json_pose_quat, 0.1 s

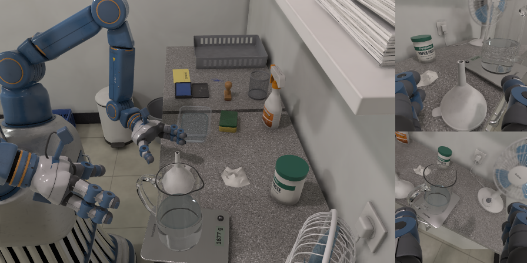R 364 -335 313, 83 14 -53, 32 -91 27, 115, tips 0 -72 116, 15 70 117, -15 70 117. L 463 -3 114, 68 -72 -15, -72 -69 0, 106, tips 0 66 117, 15 -63 118, -15 -63 118. Camera 523 -755 782, 4 77 -63, 100 -5 0
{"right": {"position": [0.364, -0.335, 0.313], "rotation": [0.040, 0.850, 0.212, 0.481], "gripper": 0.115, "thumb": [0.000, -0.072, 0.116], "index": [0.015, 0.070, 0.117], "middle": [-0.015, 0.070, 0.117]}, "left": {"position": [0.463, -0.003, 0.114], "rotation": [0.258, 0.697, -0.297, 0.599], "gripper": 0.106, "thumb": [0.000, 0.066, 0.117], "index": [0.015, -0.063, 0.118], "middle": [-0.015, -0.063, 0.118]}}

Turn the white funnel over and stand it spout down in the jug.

{"left": {"position": [0.475, -0.017, 0.106], "rotation": [0.258, 0.695, -0.300, 0.601], "gripper": 0.089, "thumb": [0.000, 0.056, 0.116], "index": [0.015, -0.053, 0.117], "middle": [-0.015, -0.053, 0.117]}}
